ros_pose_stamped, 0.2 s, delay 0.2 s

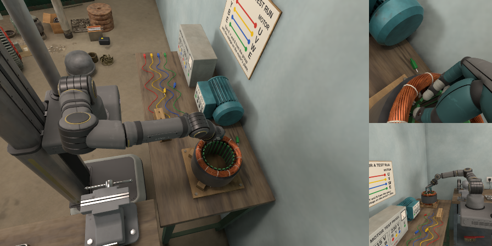R 517 -203 973, 2 4 -100, 98 18 2, 6, tips 13 26 104, 13 53 105, 5 37 62. Base. Camera 241 -567 1653, 22 55 -81, 97 -23 11
pose: {position: {x: 0.5172, y: -0.2027, z: 0.9730}, orientation: {x: -0.640, y: -0.768, z: -0.021, w: 0.007}}
gripper: {position: 0.0064}
thumb: {thumb_x: 0.0128, thumb_y: 0.0255, thumb_z: 0.1044}
index: {index_x: 0.0129, index_y: 0.0526, index_z: 0.1052}
middle: {middle_x: 0.0053, middle_y: 0.0366, middle_z: 0.0622}
base: {forward: 0.0000, left: 0.0000, turn_left: 0.000}

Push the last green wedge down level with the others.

pose: {position: {x: 0.5189, y: -0.2043, z: 0.9808}, orientation: {x: -0.678, y: -0.735, z: -0.005, w: 0.018}}
thumb: {thumb_x: 0.0126, thumb_y: 0.0255, thumb_z: 0.1040}
index: {index_x: 0.0127, index_y: 0.0529, index_z: 0.1052}
middle: {middle_x: 0.0052, middle_y: 0.0365, middle_z: 0.0619}
base: {forward: 0.0002, left: 0.0000, turn_left: 0.000}
